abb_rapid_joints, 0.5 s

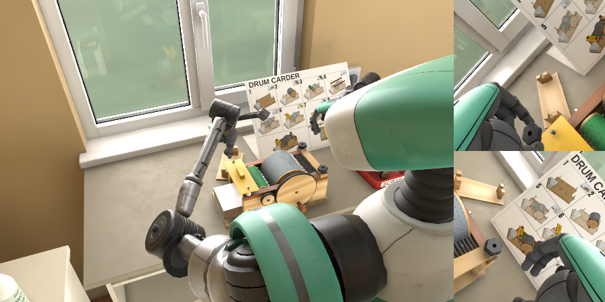R joints 74 53 -68 87 75 -59 6, 597 -236 1013, -1 0 -100, 90 44 -1, 36, tips 15 22 125, 24 72 125, 6 73 125, -10 40 66, -21 39 60. L joints 58 22 -43 87 34 -83 27, 604 87 1026, 0 1 -100, -97 22 0, 12, tips 15 -28 124, 15 -65 125, 7 -45 62, -10 -43 56, -22 -41 51. Torso joints 320. Base. Camera -215 331 1655, 77 -22 -59, -31 -95 -5
T_ROB_R: MoveAbsJ [73.6,53.0,-68.2,86.5,74.9,-58.9,5.8], vmax, fine, tool0;
T_ROB_R: g_MoveTo 35.7;
T_ROB_R: Set_thumb [15.2,21.6,124.7];
T_ROB_R: Set_index [23.8,72.0,125.2];
T_ROB_R: Set_middle [6.3,72.7,125.3];
T_ROB_R: Set_ring [-9.6,39.9,65.9];
T_ROB_R: Set_little [-20.9,38.7,59.7];
T_ROB_L: MoveAbsJ [57.8,22.1,-43.1,87.5,34.1,-82.7,26.7], vmax, fine, tool0;
T_ROB_L: g_MoveTo 11.9;
T_ROB_L: Set_thumb [14.9,-28.2,124.2];
T_ROB_L: Set_index [14.9,-65.4,125.2];
T_ROB_L: Set_middle [6.5,-44.8,62.4];
T_ROB_L: Set_ring [-10.1,-43.3,55.8];
T_ROB_L: Set_little [-21.7,-41.3,50.9];
Set_torso [319.8];
Set_base [0.0,0.0,0.0];

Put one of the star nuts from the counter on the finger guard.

T_ROB_R: g_MoveTo 36.0;
T_ROB_R: Set_thumb [15.2,21.7,124.7];
T_ROB_R: Set_index [23.8,72.3,125.4];
T_ROB_R: Set_middle [6.9,72.9,125.5];
T_ROB_R: Set_ring [-9.7,39.8,65.8];
T_ROB_R: Set_little [-20.7,38.7,59.8];
T_ROB_L: MoveAbsJ [57.4,22.1,-43.2,87.2,34.0,-82.1,26.7], vmax, fine, tool0;
T_ROB_L: g_MoveTo 0.0;
T_ROB_L: Set_thumb [15.3,-39.0,121.9];
T_ROB_L: Set_index [16.4,-54.9,122.4];
T_ROB_L: Set_middle [6.5,-44.8,62.3];
T_ROB_L: Set_ring [-10.2,-43.6,55.6];
T_ROB_L: Set_little [-21.4,-41.3,50.9];
Set_base [-0.1,-0.1,0.0];
